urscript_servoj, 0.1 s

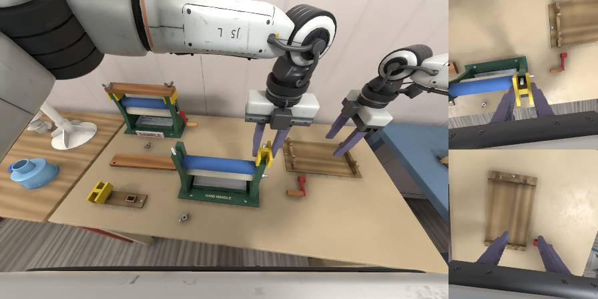R joints 108 60 -114 90 -81 82 -56, 490 -380 159, 0 0 -100, -99 11 0, 70. L joints 111 -7 -100 78 -67 83 -105, 401 -108 227, 0 0 -100, -11 -99 0, 37. Torso joints 344. Base. Camera 146 0 548, 63 0 -77, 0 -100 0
servoj([1.8894, 1.0400, -1.9863, 1.5628, -1.4112, 1.4369, -0.9773]) # right
rq_move(116) # right
servoj([1.9380, -0.1207, -1.7462, 1.3540, -1.1663, 1.4479, -1.8334]) # left
rq_move(182) # left
set_torso([0.344])
set_base([0.000, 0.000, 0.0000])

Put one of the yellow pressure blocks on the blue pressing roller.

servoj([1.9138, -0.1216, -1.7641, 1.3664, -1.1876, 1.4225, -1.8245]) # left
rq_move(202) # left
set_base([0.000, 0.000, 0.0002])
